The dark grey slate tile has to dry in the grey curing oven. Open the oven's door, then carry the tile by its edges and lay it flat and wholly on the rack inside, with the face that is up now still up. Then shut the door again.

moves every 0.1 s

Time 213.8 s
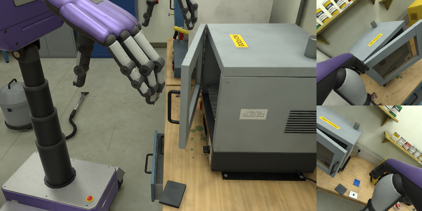C532 R472577404500600500597500475168t526481716i537682718m507683719r478684713l451681680e315491389 L509582555500600500403500525168t526519716i537318718m507317719r478316713l451319680e480535683

R498499501 L498499501
Ri499500500m500497500 L498499500
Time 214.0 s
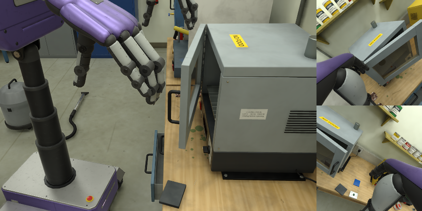C532 R472577404500600500597500475168t526481716i537682718m507683719r478684713l451681680e315491389 L509582555500600500403500525168t526519716i537318718m507317719r478316713l451319680e480535683

Ri496500500m500466497r500482502l500496502
Ri493500499m501423474r501428488l503461511
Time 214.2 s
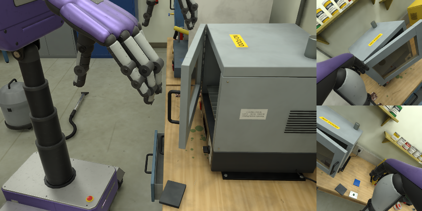C532 R472577404500600500597500475162t526482716i534682718m507657717r478669714l451676682e315491389 L509582555500600500403500525168t526519716i537318718m507317719r478316713l451319680e480535683

Ri492500499m503408433r503399448l510407492
Ri494501499m503437427r504418408l513397443
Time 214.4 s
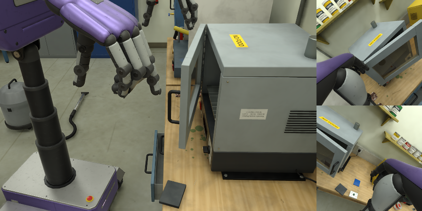C532 R472577404500600500597500475127t526481716i528682717m509587668r480587676l458602682e315491389 L509582555500600500403500525168t526519716i537318718m507317719r478316713l451319680e480535683

Rm503476451r504464428l508439421
Ri499500500m501495482r501494468l502486442
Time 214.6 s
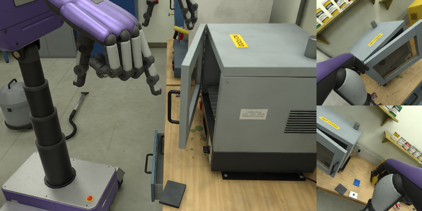C532 R472577404500600500597500475122t526481716i527683717m511576639r482569624l463565619e315491389 L509582555500600500403500525168t526519716i537318718m507317719r478316713l451319680e480535683

Rm500499490r500500495l500501479
Rm500500492r500500496l501500496
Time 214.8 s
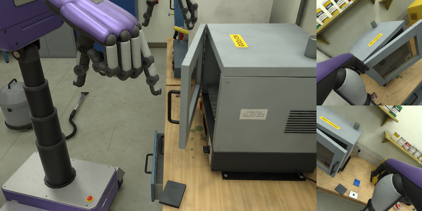C532 R472577404500600500597500475122t526481716i527683717m510576633r482569623l463567609e315491389 L509582555500600500403500525168t526519716i537318718m507317719r478316713l451319680e480535683

Rt500502501i500491502r500501493l501502495 Lt500498501i500502501m500503500r500503500l500502501
Rt500511501i500482502 L497500498500501498500t500490501i500511501m500511500r500511500l500508504
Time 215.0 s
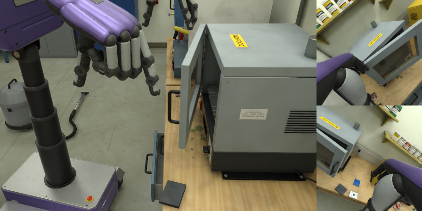C532 R472577404500600500597500475118t526482716i527676719m511576630r482570618l463568606e315491389 L509582555500600500403500525168t527517717i537320719m507319719r478318713l451321681e480535683

Rt500514501i500483501l500501497 L496501496501503496500t500489501i500513501m500512500r500512500l500508504
Rt500513501i500488500 L494503491502505494500t500486501i500511500m500512500r500512500
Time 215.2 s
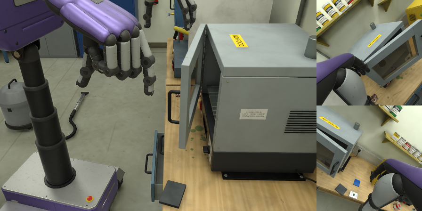C532 R472577404500600500597500475101t526493718i527663719m511576630r482570616l463568604e315491389 L509583554504600501404503528151t527508718i537331720m507329719r478328713l451327684e480535682

Ri500489500 L494505487503507491500t499487500i500511500m500512500r500512500
Ri500494500 L492507484504509488500t500488500i500511500m500512500r500512500l500502501
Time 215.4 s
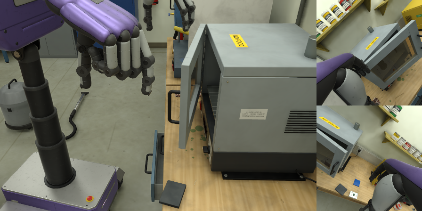C532 R472577404500600500597500475092t527498719i527656719m511576630r483570616l462568604e315491389 L508584550512599504406510534134t526498718i537338720m507337719r478336713l451328684e480535680

Rt500504498i500495500 L491508482505510487500t500489500i500511500m500512500r500512500
Rt500510500 L491508481505511486500t500488500i500511500m500512500r500512500l500502501
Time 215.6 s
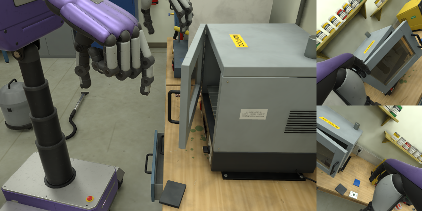C532 R472577404500600500597500475088t527501718i527655719m511576630r483570616l462568604e315491389 L507586546522597506411518542120t526491718i537345720m507344719r478344713l451329685e480535677

Rt500511500 L491509481504511486500t500489500i500511500m500512500r500512500l500503501
Rt500504500i500494500m500500499r500501498l501500499 L491510482504511487500t500490500i500511500m500512500r500512500l500503501e501503489
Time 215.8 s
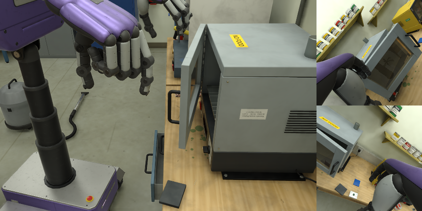C532 R472577404500600500597500475080t527508718i527653719m511576630r483570616l463568604e315491389 L507588542534594508417526550105t526484718i537353720m507352719r478352713l451332686e480534674

Ri499500500m500500501r500500499l501500500 L491510483504512487500t500491500i500511500m500512500r500512500l501505503
Rt500502500m500500501 L491509483504511487500t500491500i500512500m500512500r500512500l501511505
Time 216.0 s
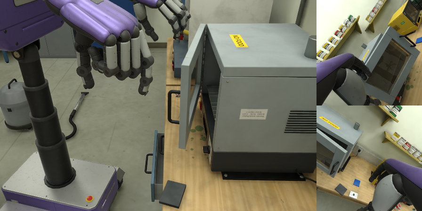C532 R472577404500600500597500475080t527508718i526652719m511576630r483570615l463568604e315491389 L506590539544589508425532558091t526478718i537360720m507361719r478360713l452335687e480533671

Ri500503500r500500501 L491511482504511487500t500491500i500512500m500512500r500512500l501519505
L492511482504511487500t500491500i500512500m500512500r500512500l500520503
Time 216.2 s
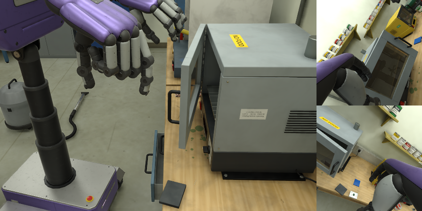C532 R472577404500600500597500475079t527510718i526653719m511576630r483570616l463568604e315491389 L505592534554584507434537565077t526472718i536368720m507369719r478368713l452350692e480533668

L492511483504512488500t500491500i500513500m500512500r500512500
L492511484504512488500t500491500i500513500m500512500r500512500l500509499e501508495
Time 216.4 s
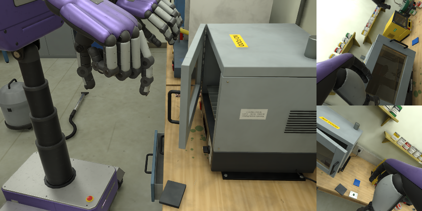C532 R472577404500600500597500475079t527510718i526654719m511576630r483570616l463568604e315491389 L504594530563578505444541572063t526467718i536377720m507377719r478376713l452357691e481534665

L492511484504511487500t500491500i500506500m500511500r500510500l500510500e501505494
L492511483504511487500t500490500i500506500m500505500r500505500l500511500
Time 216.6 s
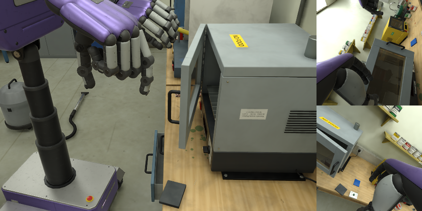C532 R472577404500600500597500475079t527510718i526654719m511576630r483570616l463568604e315491389 L503596526571570502454544577052t526461718i536381720m507384719r478383713l452364691e480533663

R498499500 L492512483504512487500t500490500m500503500r500503500l500511500
L493512484504512488500t500499500l500514500
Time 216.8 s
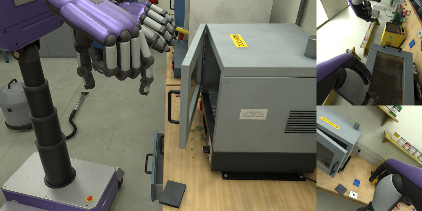C532 R472577404500600500597500475079t527510718i526654719m511576630r483570616l463568604e315491389 L502598522578562498466545582043t526455718i536385720m507385719r478384713l452372691e480534660

L494512485505511488500t500493498i500506498m500503499l500511500
L494512483505511487500t500499500i500501500m499500500l500502500e501507495
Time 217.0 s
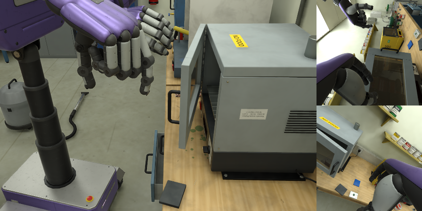C532 R472577404500600500597500475079t527510718i526654719m511576630r483570616l463568604e315491389 L502600518584554494477545587039t526453717i536388719m507386719r478385713l452380691e480535658

L494514481505511487500t500493499i500503500m500501500l500502500e501507494
L494515478505511487500t501489498i500505499m500502499e501509492
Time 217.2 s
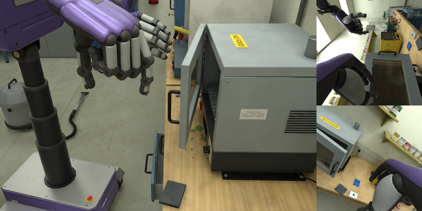C532 R472577404500600500597500475079t527510718i526654719m511576630r483570616l463568604e315491389 L501602513589544489490543590036t527450717i536388719m507386719r478385713l452379691e480536655

L494516476505511487500t500499500i500498500m500499500e500511487
L493517474505510487500e502523489
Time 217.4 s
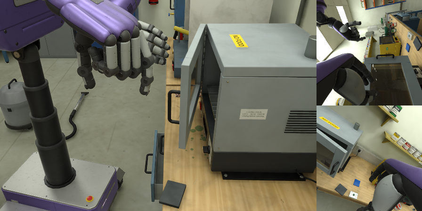C532 R472577404500600500597500475079t527510718i526654719m511576630r483570616l463568604e315491389 L500605508592535484501540592033t527447716i536388719m507386719r478385713l452381691e480537651

L493517471505510487500m500498501e504543495
L494519469505510487500e504548495
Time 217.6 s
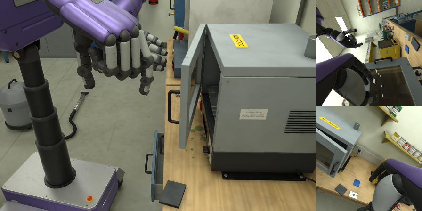C532 R472577404500600500597500475079t527510718i526654719m511576630r483570616l463568604e315492389 L499609500594526479511535593038t526450717i536385719m507385719r478385713l452381691e480545648

L495521467505511486500e500544492
L494521464504511485500e499543492
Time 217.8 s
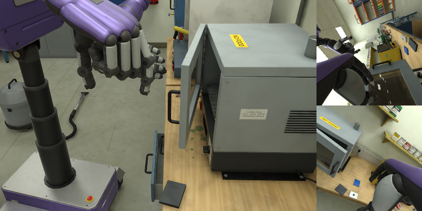C532 R472577404500600500597500475079t527510718i526654719m511576630r483570616l463568604e315491389 L498612492595516474521529593039t526451717i536385719m507385719r478385713l452381691e480554645

L494522462504510485500e497549492
L493526460505510486500e495544488
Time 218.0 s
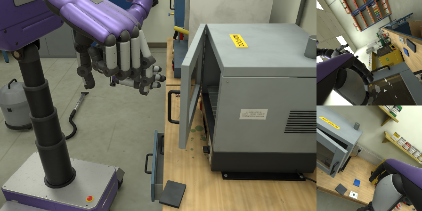C532 R472577404500600500597500475079t527510718i526654719m511576630r483570616l463568604e315491389 L496617483595506469529522593039t526451717i536385719m507385719r478385713l452381691e479564641

L495522458505510485500e493541488
L495523458505510485500e491535484
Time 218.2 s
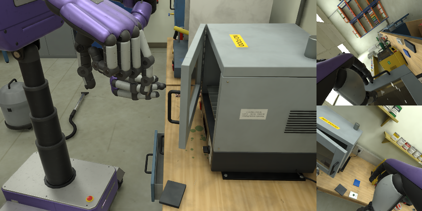C532 R472577404500600500597500475079t527510718i526654719m511576630r483570616l463568604e315491389 L496622473593496463537514592039t526451717i536385719m507385719r478385713l452381691e477572636

L496523460505511486500e490536486
L503519462505510488500e491528489
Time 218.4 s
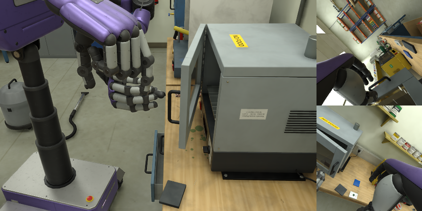C532 R472577404500600500597500475079t527510718i526654719m511576630r483570616l463568604e315491389 L495626464590487457544506590039t526451717i536385719m507385719r478385713l452381691e475579631

L512516466504508492500e492515486
L520508472502506495500e494508489
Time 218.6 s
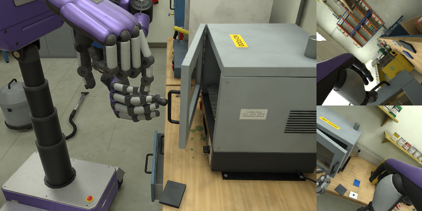C532 R472577404500600500597500475079t527510718i526654719m511576630r483570616l463568604e315491389 L498629456587482454547501588039t526451717i536385719m507385719r478385713l452381691e473583627

L523503479502504499500e495516498
L521500487502503501500e496518501
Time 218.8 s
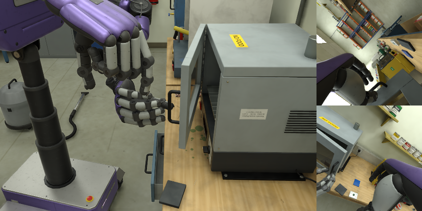C532 R472577404500600500597500475079t527510718i526654719m511576630r483570616l463568604e315491389 L503629452586481453548500588039t526451717i536385719m507385719r478385713l452381691e471586625

L517498492e497514503
L510498497e498511503
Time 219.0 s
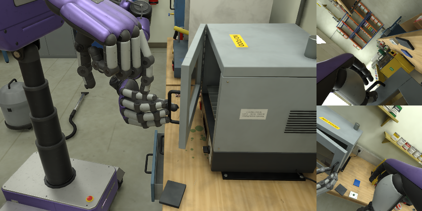C532 R472577404500600500597500475079t527510718i526654719m511576630r483570616l463568604e315491389 L506629450586482452549499587039t526451717i536385719m507385719r478385713l452381691e471589626

hold
L501497501
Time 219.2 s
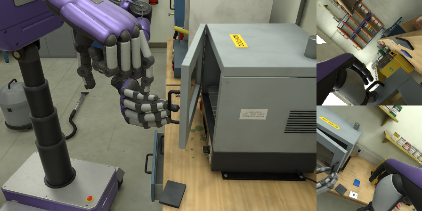C532 R472577404500600500597500475079t527510718i526654719m511576630r483570616l463568604e315491389 L506630450585483451550499587039t526451717i536385719m507385719r478385713l452381691e471590626

hold
L500498501
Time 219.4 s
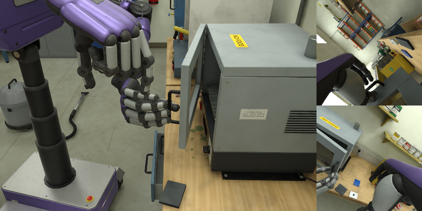C532 R472577404500600500597500475079t527510718i526654719m511576630r483570616l463568604e315491389 L506629450585483451550500587039t526451717i536385719m507385719r478385713l452381691e471589627

hold
R497498500
R496498500 L498497501
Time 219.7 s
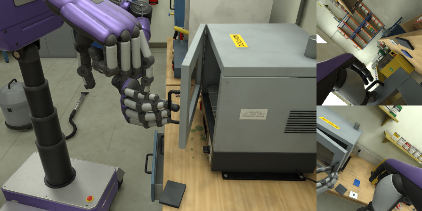C532 R472577404500600500597500475079t527510718i526654719m511576630r483570616l463568604e315491389 L507629450585483451550500587039t526451717i536385719m507385719r478385713l452381691e471589627

R496498500
hold
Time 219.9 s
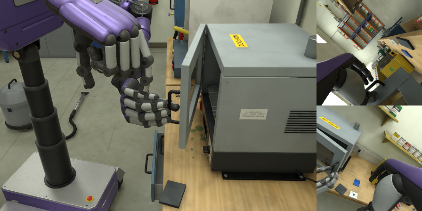C532 R472577404500600500597500475079t527510718i526654719m511576630r483570616l463568604e314491389 L506629450585483451550500587039t526451717i536385719m507385719r478385713l452381691e471589627

hold
hold
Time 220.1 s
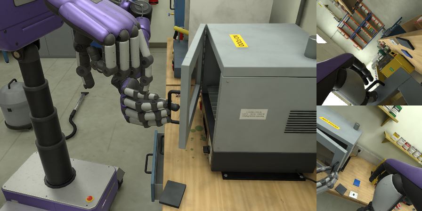C532 R472577404500600500597500475079t527510718i526654719m511576630r483570616l463568604e314491389 L506629450585483451550500587039t526451717i536385719m507385719r478385713l452381691e471589627

Lt500496500i500505500m500505500r500505500l500506500
R497498501
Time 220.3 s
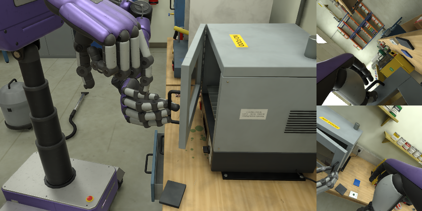C532 R472577404500600500597500475079t527510718i526654719m511576630r483570616l463568604e314491389 L506629450585483451550500587037t527450717i536386719m507386719r478386713l452382691e471589627

Li500505500m500505500r500505500l500506500
Lt500497501i500505500m500505500r500505500l500506500
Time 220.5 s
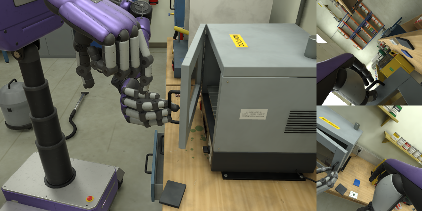C532 R472577404500600500597500475079t527510718i526654719m511576630r483570616l463568604e314491389 L506629450585483451550500587030t527447717i536390719m507390719r478390713l452387691e471589627

Li500505500m500505500r500505500l500506500
Lt500496500i500505500m500505500r500505500l500506500
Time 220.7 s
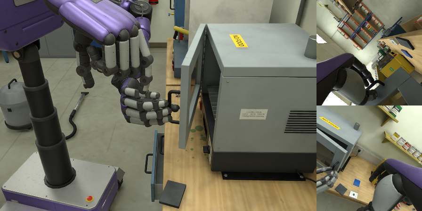C532 R472577404500600500597500475079t527510718i526654719m511576630r483570616l463568604e314491389 L506629450585483451550500587025t527445718i536394720m507394719r478393713l452391691e471589627

Lt500494500i500505500m500505500r500505500l500506500
Lt499494500i500505500m500505500r500505500l500506500
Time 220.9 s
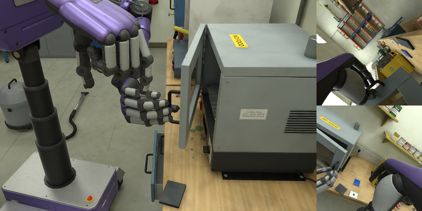C532 R472577404500600500597500475079t527510718i526654719m511576630r483570616l463568604e314491389 L506629450585483451550500587019t527442718i536397720m507397720r478396713l452395691e471589627

Lt499495500i500506500m500506500r500505500l500506500
Lt500494500i500506500m500506500r500505500l500506500
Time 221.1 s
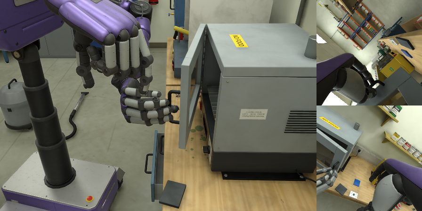C532 R472577404500600500597500475079t527510718i526654719m511576630r483570616l463568604e314491389 L506629450585483451550500587012t526439718i536400720m507400720r478400713l451399691e471589627

Lt500494500i500506500m500506500r500505500l500505500
Lt500499500i500506500m500506500r500505500
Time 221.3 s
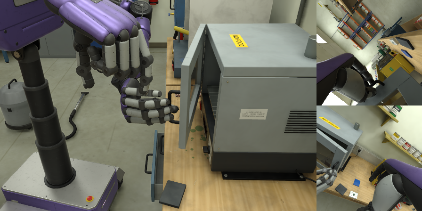C532 R472577404500600500597500475079t527510718i526654719m511576630r483570616l463568604e314491389 L507629450585483451550500587006t526436718i536404720m507404720r478403713l451403691e471589627

Lt500494498i500503499m500501499r500506500l501503500
Lt501484494i500506497m500503497r500502499
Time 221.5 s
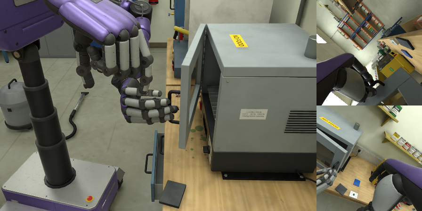C532 R472577404500600500597500475079t527510718i526654719m511576630r483570616l463568604e314491389 L506629450585483451550500587004t526437718i536407720m507405720r478406713l452404692e471589627

Lt503474491i499509495m500505496r500503498
Lt503473491i499510496m501506497r500504498
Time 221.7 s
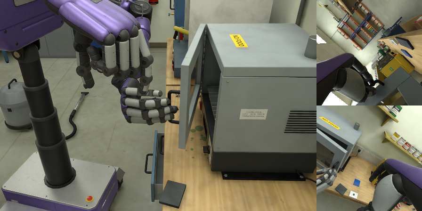C532 R472577404500600500597500475079t527510718i526654719m511576630r483570616l463568604e314491389 L507629450585483451550499587001t526434717i536408718m507405719r478405713l452406691e471589627

R497500500499499499500 Lr501504499
R495503500499497498500
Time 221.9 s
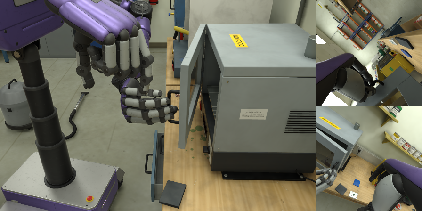C532 R472577404500600500597499475079t527510718i526654719m511576630r483570616l463568604e314492389 L507629450585482451550499587001t526434717i536408718m507405719r478405713l452406691e471589627

R492507500498494497500 L494499501499501501500m500507497
R489512500497491495500 L489499503499502501500
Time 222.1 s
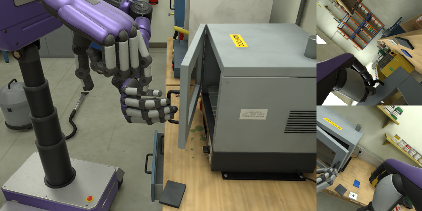C532 R471578404503600498598497480079t527510718i526654719m511576630r483570616l463568604e311495387 L506629450585482450550499586001t526434717i536408718m507405719r478405713l452406691e471589627

R487516501496489494500 L481499507499504501500
R485519501496487493500 L474499511500507501500e504502513
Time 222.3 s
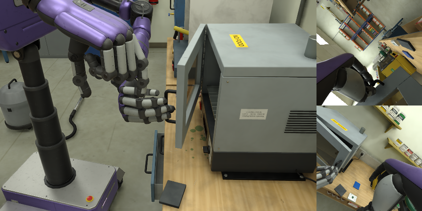C532 R469582404508600495599492488079t527510718i526654719m511576630r483570616l463568604e306502384 L503629452584482448553499585001t526434717i536408718m507405719r478405713l452406691e472589630

R484520501495486492500 L467499516500509500500e506500519
R483521501495485492500 L460499521499510500500e506502524
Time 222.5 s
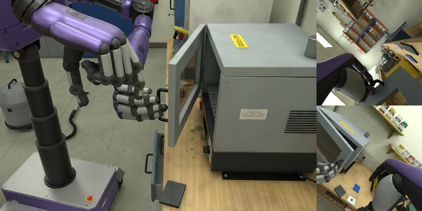C532 R467586405515598492599485500079t527510718i526654719m511576630r483570616l463568604e300513380 L496629455580483442558499581001t526434717i536408718m507405719r478405713l452406691e474588634

R483522500495485493500 L456499526499511501500e507501529
R484523500495486494500 L454499530499512501500e507500531
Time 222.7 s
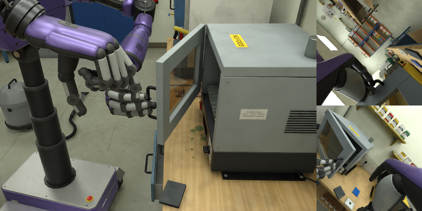C532 R465591405523597489597478513079t527510718i526654719m511576630r483570616l463568604e294528376 L486629460575483436565499576001t526434717i536408718m507405719r478405713l452406691e476587641

R484525500495486495500e495546493 L456499532499512500500e506500532
R485527500495486495500 L458499534499511500500e505501533
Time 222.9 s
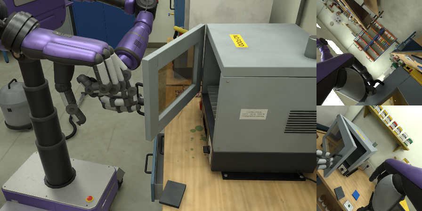C532 R463596405530595487593474524079t527510718i526654719m511576630r483570616l463568604e290547374 L476629467568483429572499569001t526434717i536408718m507405719r478405713l452406691e478585649

R488529501494486494500 L460499535499510501500e504501532
R491530504493486494500 L461499538499510501500e503500533
